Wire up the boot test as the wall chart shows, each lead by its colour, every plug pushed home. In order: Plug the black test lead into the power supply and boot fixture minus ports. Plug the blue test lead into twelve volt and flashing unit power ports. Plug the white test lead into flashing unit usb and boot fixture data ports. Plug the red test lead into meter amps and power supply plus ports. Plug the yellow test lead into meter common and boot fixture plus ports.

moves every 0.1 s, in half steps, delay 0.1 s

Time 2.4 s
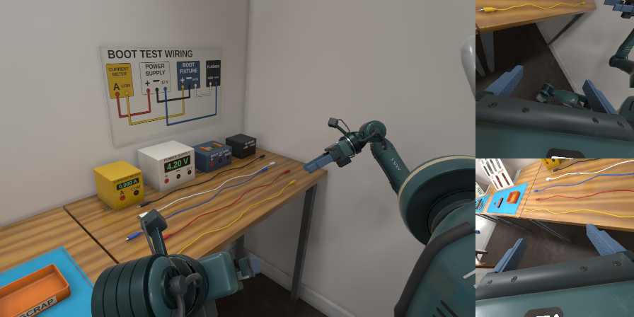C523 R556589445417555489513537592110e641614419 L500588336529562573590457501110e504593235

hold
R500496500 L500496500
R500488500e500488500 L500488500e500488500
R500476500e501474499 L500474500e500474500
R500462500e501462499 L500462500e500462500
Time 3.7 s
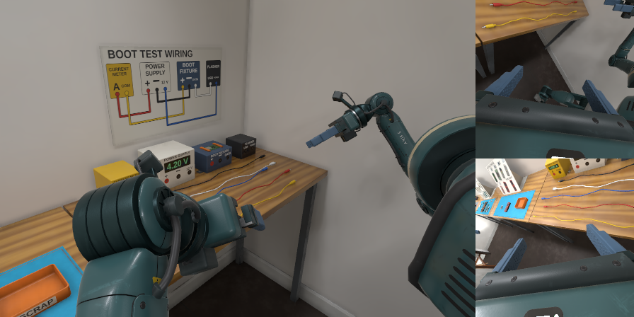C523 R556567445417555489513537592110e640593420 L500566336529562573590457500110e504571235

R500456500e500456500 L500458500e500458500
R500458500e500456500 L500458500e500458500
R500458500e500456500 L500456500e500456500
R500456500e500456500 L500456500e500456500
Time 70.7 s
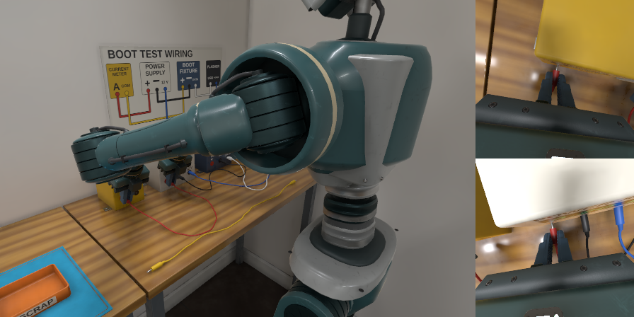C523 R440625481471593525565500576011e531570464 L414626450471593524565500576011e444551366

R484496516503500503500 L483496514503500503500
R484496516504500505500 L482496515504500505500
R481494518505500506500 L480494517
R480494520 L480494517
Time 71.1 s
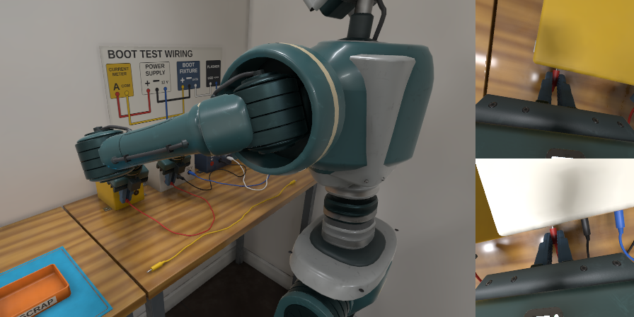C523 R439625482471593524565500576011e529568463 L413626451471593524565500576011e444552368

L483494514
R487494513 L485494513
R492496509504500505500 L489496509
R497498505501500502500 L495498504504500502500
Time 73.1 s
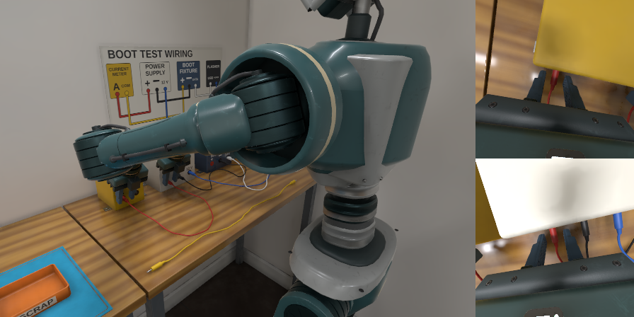C523 R440624482472593524566500575032e529568463 L413625451472593524564500577033e444551368

R553466495500518503500 L527468473500486500500
R582474504500528500500e564552520 L533472459500476500500
R605484514500536500500 L540480445500466500500
R619492520500542500500 L545486436500458500500
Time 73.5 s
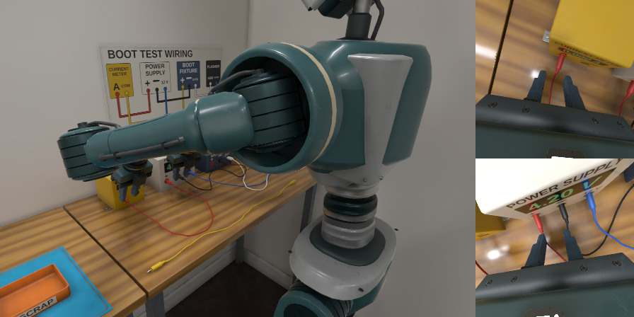C523 R453618482475593528576501565032e539576467 L419619444469593520554500584033e441548361

R624496524500544500500 L547490432500456500500
R624496524500546500500 L549494430500454500500
R626496525500546500500 L549496430500454500500
R626498525500544503500e588534499 L547496432500454500500
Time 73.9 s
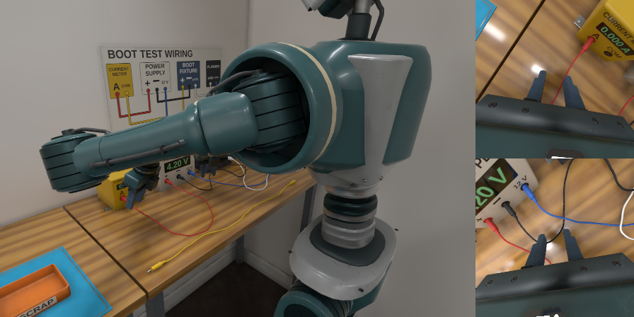C523 R478617487484593534592502538032e557586471 L429617430464593510525500597033e440548352

R627500530500544503500e590530495 L547496432499454498500
R625500531500544503500e590522495 L544498434499454498500
R623500535500546503500e590514495 L541500437499454498500
R622502536500546506500e592510491 L540502438498454501500
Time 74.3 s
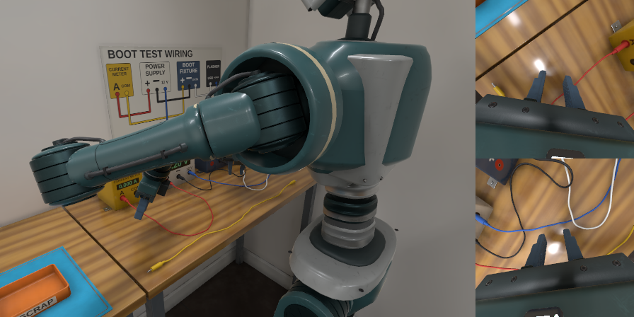C523 R504616493492592537600505508032e576592471 L438616416463593498492499600033e440550346

R622502536500544506500e592506488 L541500440498454501500
R622500536501544504500e592502485 L541500440500452500500
R622500536501544504500e588498481 L541502440499454498500
R618506534500544503500 L539504441499456498500
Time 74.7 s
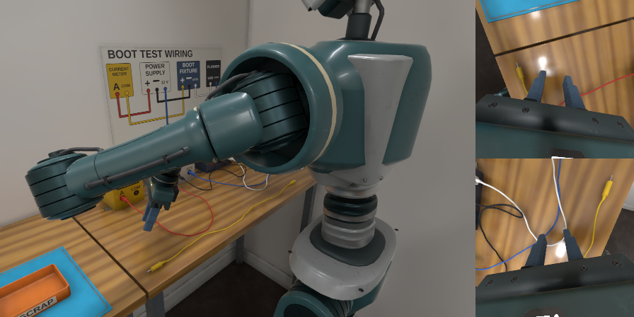C523 R529616501500592538597510477032e595593469 L447616403465593486460499591033e442553341

R612510531498542501500 L539508441500456500500
R603518526497540497500 L537518445500458500500
R590526521498538494500 L536528449500462500500e510512478
R574528516496530493500 L531532459500468500500
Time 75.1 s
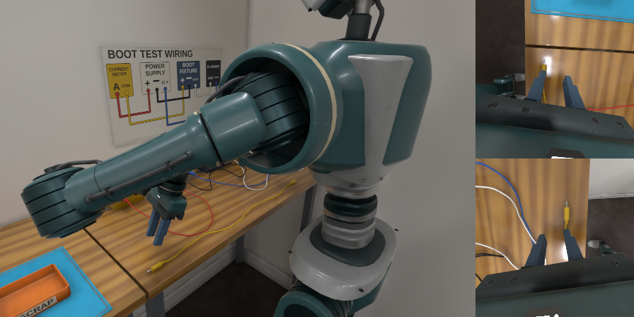C523 R551619507511593535586509449032e611592464 L455619392472593476434500575033e444556336

R557524512496524493500 L524528467500476500500
R534514506498514494500 L513518481499486498500
L505506493
hold
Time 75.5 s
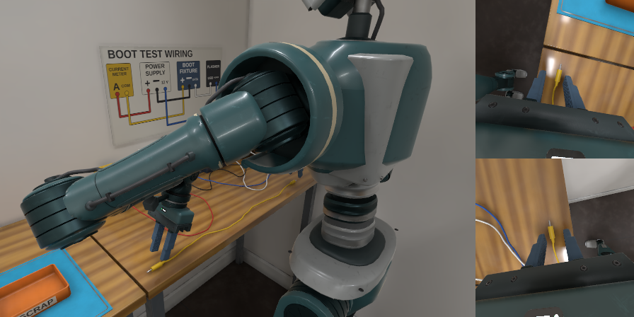C523 R561623509519593531578505437032e616591461 L459623386476593471423500564033e446558332

hold
hold
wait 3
R497506503500500500490 L497508503500500500490
R495514507499502498500 L494516502
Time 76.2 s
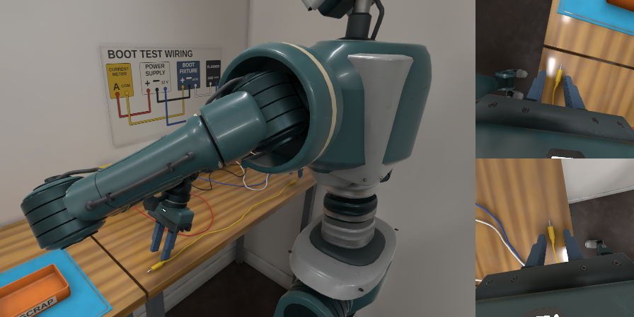C523 R561623509520593531578505437031e616591461 L459623386476593471424500564033e446558332

R493526511499502496500 L491528505500498500500
R493534511498502494500e480508501 L488534507
R495534509496500495500 L490536506
R495528507497500497500 L491530505
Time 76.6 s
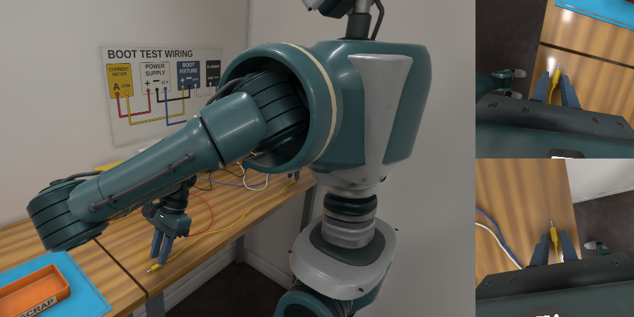C523 R560630511523593529577501436022e613592462 L457630387476593471423500564023e446561334

R498522504 L497524503501500502500
R498520501 L498518501
R500514500 L500514500
R500512500 L500510500
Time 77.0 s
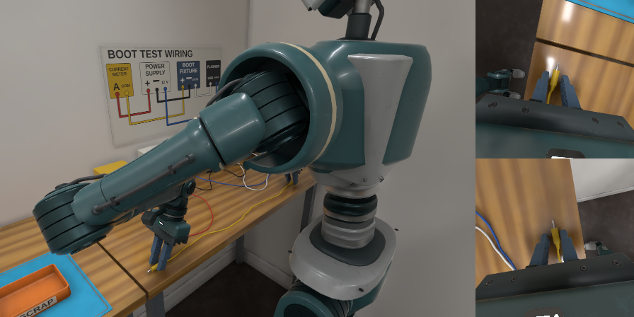C523 R559634512524593529577500436022e612592462 L456634388476593471423500564023e447562334

L500506500
hold
hold
R500506500499500498479 L500506500500500500477
hold
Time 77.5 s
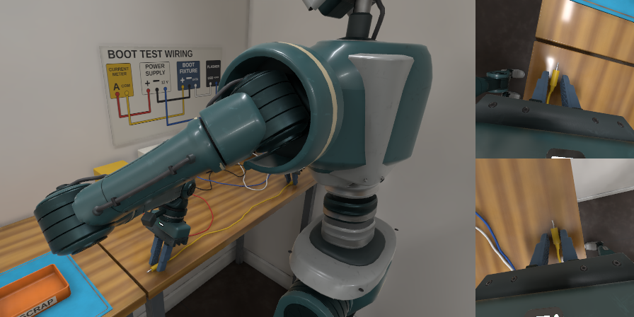C523 R559634512523593529577501436022e612592461 L456635388476593471423500564023e447562335

hold
hold
hold
hold
R503500497499500498500 L495500504
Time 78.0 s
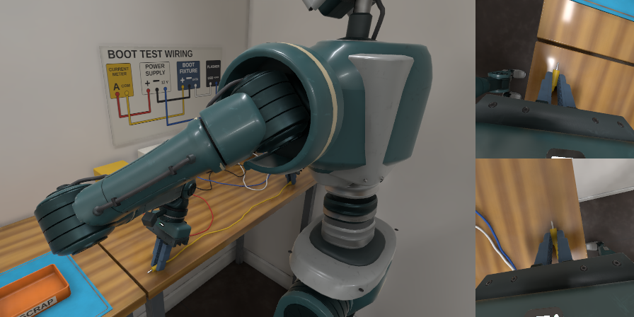C523 R559634512523593530577501436011e612592461 L457635387476593471423500564011e447562335

R500488497499498498500 L494488505501502502500
R490466501500492500500 L493466511501508502500
R478440505501484502500 L491440518500516503500
R461426507504472502500 L487424532498526504500
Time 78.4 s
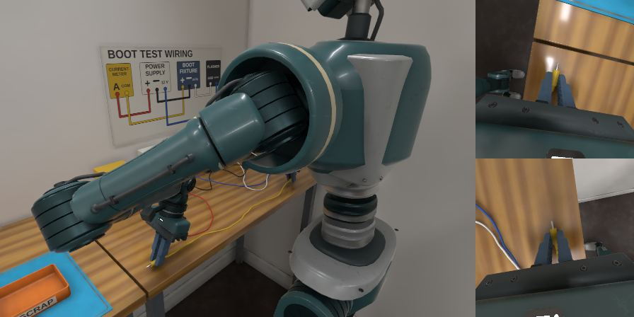C523 R558630512522593530579501439011e612592462 L456630389474593473425499567011e447561335

R445422509507460502500 L479418549498540504500
R430422509508450504500e476486543 L475418563498550504500
R421424511508444504500e472484547 L472420573498556507500
R412436511508440504500e466482547 L470434580499560508500
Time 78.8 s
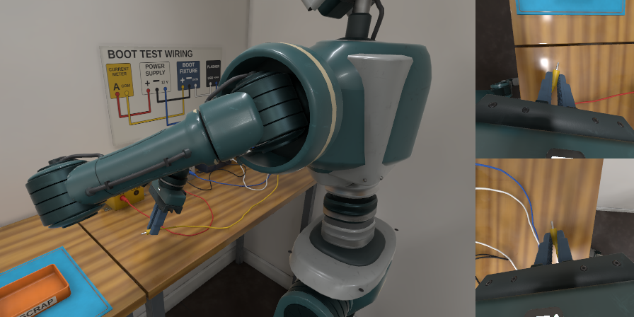C523 R546613514510591540594505466011e609589471 L451613400464591481449498586011e443555339

R405456512507440502500e464484544 L467456585499560508500
R398480510506440500500e456486537 L465480592499560508500
R391500510506440498500e452488533 L464500598500560506500
R388516510506440498500e452490524 L464514598500562506500
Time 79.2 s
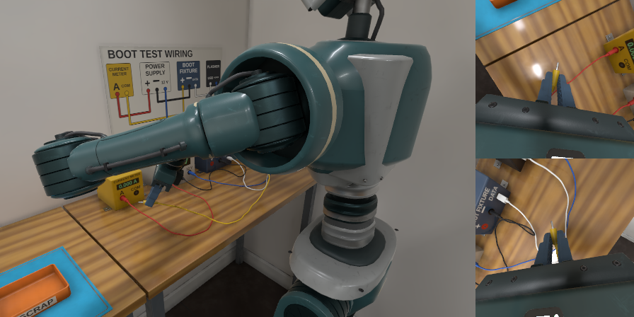C523 R526605515491589545599506509011e601586480 L444606418454589498490497599011e440549349

R391526507506440498500 L466524594501560507500
R397540505506440500500 L471540590501560507500
R406556503506440500500 L474560584501562507500
R414570504506442500500 L475570576501558507500
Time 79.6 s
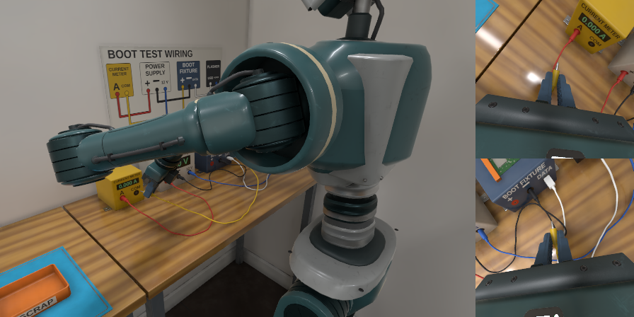C523 R504611517474587542587502550011e591583485 L438612437453587517532498595011e440547356

R424572506505448503500 L476574565501552507500
R441560508503460503500 L478564552501540504500
R458542509501476502500 L481546537500524503500
R475526508501488502500 L485526520501512502500
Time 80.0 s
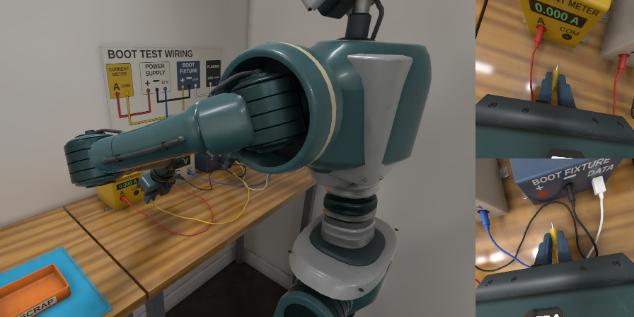C523 R489624518460585534566500575011e585583486 L433625450458585532561500579011e443551362

L494512508
hold
hold
hold
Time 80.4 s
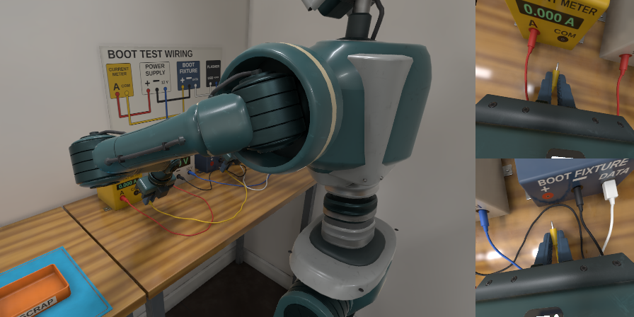C523 R487626519459585534563500577011e583582486 L432627452459584534564500577011e443552364

hold
R498500501 L500500500499500498500
R495500504497502497500 L497500503497500497500
R489498509495502494500 L489498509495500494500
R481496518491502489500 L480498517491500489500
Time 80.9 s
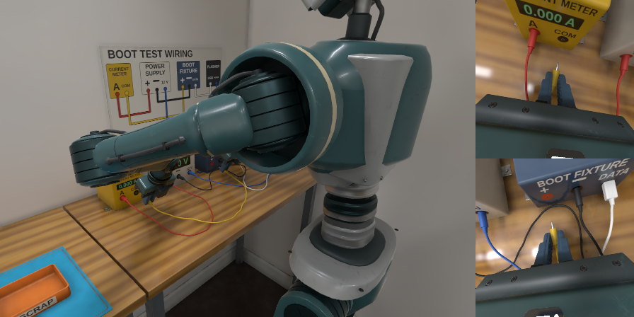C523 R486626519460586533564500577011e583582486 L431627452460585533564500577011e443552364

R475494523488502486500 L474496522488500486500
R472494523488502486500 L474496525488500486500
R474494522490502488500 L475496523490502488500
R480494520494502492500 L479496518494502492500
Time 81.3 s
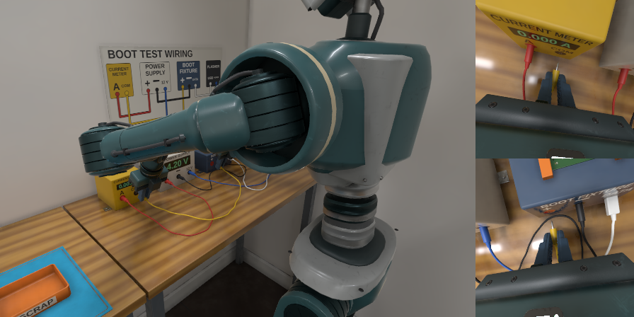C523 R481626524469591527565500576011e572579488 L426627456468591526564500577011e444550370

R484496516 L482496515497500497500
R489500512 L488498510
R489498509500500500500 L491500508
hold
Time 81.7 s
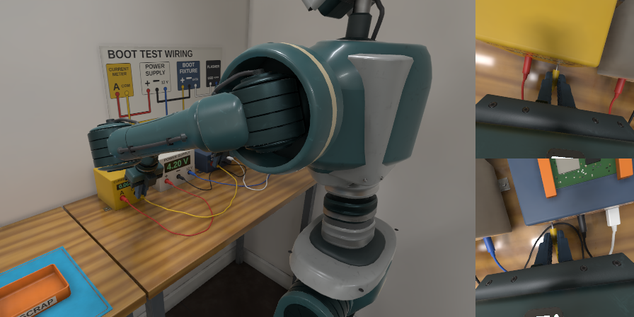C523 R478625526471593524565500576011e565576489 L423626459471593524564500576011e446550375

hold
hold
R494498508 L492498506
R489498512 L488498510
R484498516504500502500 L483498514504500502500
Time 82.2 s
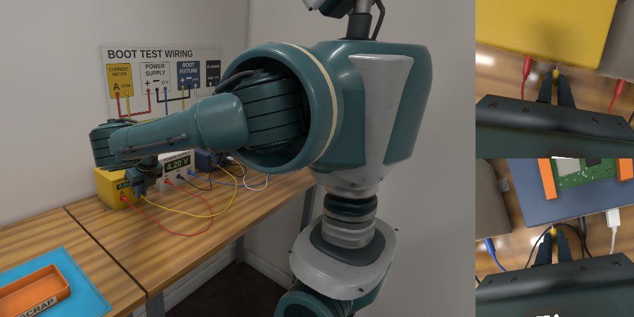C523 R477625527472593524565500576011e563575489 L422626460471593524564500576011e447550376

R484496516 L483498514
R481496518504500505500 L480496517504500505500
R480496520 L479496518
R481496518505502506500 L482496515504500505500
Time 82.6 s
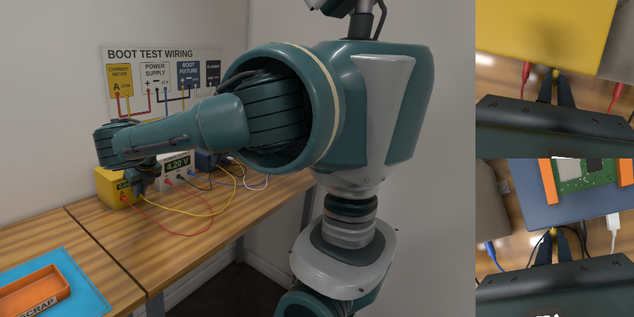C523 R477625528473593524565500576011e562574489 L421626460471593524564500576011e447550377

R484494516505502506500
R487496513 L486496512
R494498508503500503500 L492498506503500503500
R495498504501500502500 L495500504501500502500
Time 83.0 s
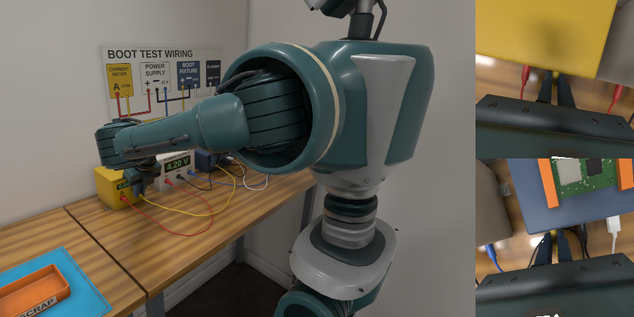C523 R476625528472593525565500576011e562574489 L421626461471593524564500576011e447550377

hold
hold
L495500504
R498500501500500500500 L498500501502500499500
R502500499 L503502497
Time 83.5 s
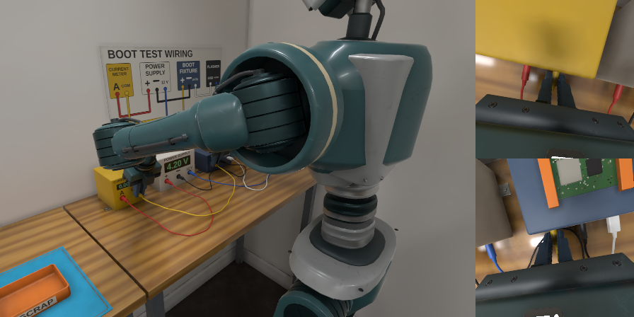C523 R476625528472593525565499576011e562574489 L421626461471593524565500576011e447550377

L503502497499500498500
hold
hold
R502500499499500498521 L502502499500500500521
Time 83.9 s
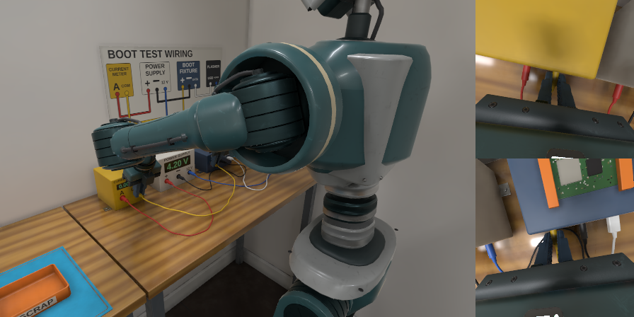C523 R476625528472593525565500576011e562574489 L421626461472593524565500576011e447550377

R500500500
R498500501
hold
R505492496 L505492496
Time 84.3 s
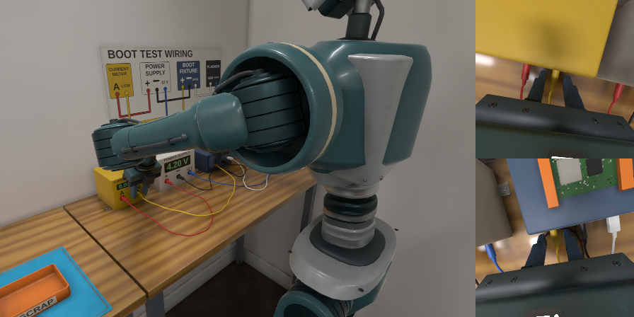C523 R476625528473593524565499576032e562574489 L421627460472593524565500576032e447550377

R511482491500502500500 L511480488500498500500
R522468486500506500500 L515462472500494500500
R531458481501510502528 L517452455500486500528
R549452477501520502500 L516448429500474500500
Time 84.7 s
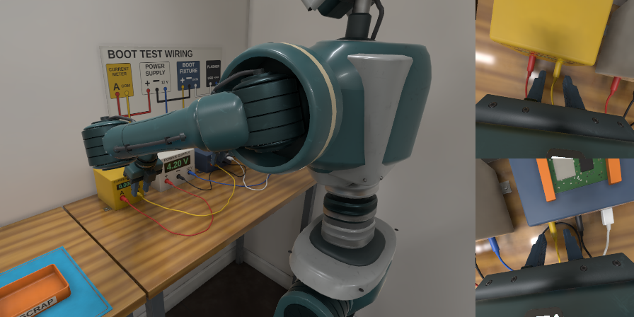C523 R480619525473593525568500573036e567575490 L424620455471593523561500579036e443547370

R566452473500530500500 L514450408500464500500
R578452471500540500500 L512452393500458500500
R581454469500542500500 L511454392500458500500
R573460472502538499500e540514492 L510458403499462498500
